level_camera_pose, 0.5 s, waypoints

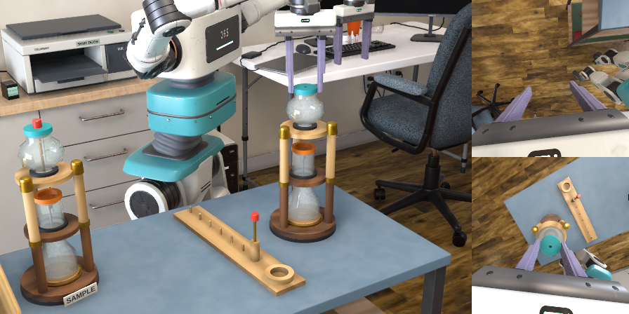R 146 427 1421, 2 100 0, -100 2 9, 52. L 351 521 2035, 0 100 1, -85 0 -53, 100. Base. Camera 779, -1 39 92, 100 2 0
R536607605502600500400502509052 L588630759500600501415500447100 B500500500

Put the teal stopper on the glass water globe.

R536607605501600501400501509063 L588630758500600500415500448100
